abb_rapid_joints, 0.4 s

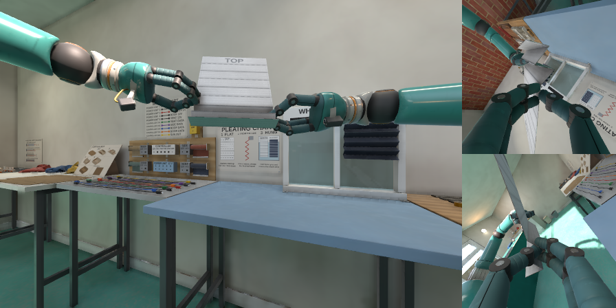R joints 81 68 -42 87 -22 53 -119, 583 -95 1069, 8 99 -7, 70 -11 -71, 0, tips 0 -3 143, 12 1 145, -12 0 145. L joints 124 82 -94 97 5 35 37, 590 87 1113, 26 -94 -20, 79 33 -51, 0, tips 0 7 144, 12 -5 146, -12 -6 145. Torso joints 389. Base. Head 0 0. Camera 186 0 986, 100 0 0, 0 -100 0
T_ROB_R: MoveAbsJ [81.4,68.3,-41.9,87.0,-22.2,53.0,-118.7], vmax, fine, tool0;
T_ROB_R: g_MoveTo 0.0;
T_ROB_R: Set_thumb [0.0,-3.4,143.2];
T_ROB_R: Set_index [11.5,1.3,144.7];
T_ROB_R: Set_middle [-11.5,0.2,145.0];
T_ROB_L: MoveAbsJ [123.7,82.0,-94.0,97.1,5.1,35.1,36.8], vmax, fine, tool0;
T_ROB_L: g_MoveTo 0.0;
T_ROB_L: Set_thumb [0.0,7.1,144.3];
T_ROB_L: Set_index [11.5,-5.1,145.9];
T_ROB_L: Set_middle [-11.5,-5.6,145.2];
Set_torso [388.5];
Set_base [0.0,0.0,0.0];
Set_head [-0.1,0.1];

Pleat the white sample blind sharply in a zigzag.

T_ROB_R: MoveAbsJ [82.2,68.9,-43.8,86.9,-21.4,53.3,-113.4], vmax, fine, tool0;
T_ROB_R: Set_thumb [0.0,22.5,125.9];
T_ROB_R: Set_index [11.5,-20.7,130.7];
T_ROB_R: Set_middle [-11.5,-22.8,130.0];
T_ROB_L: MoveAbsJ [133.6,70.4,-111.3,77.8,10.2,58.4,80.6], vmax, fine, tool0;
T_ROB_L: Set_thumb [0.0,-23.3,122.6];
T_ROB_L: Set_index [11.5,20.6,131.1];
T_ROB_L: Set_middle [-11.5,17.0,131.7];
Set_torso [384.8];
Set_base [0.2,0.1,0.0];
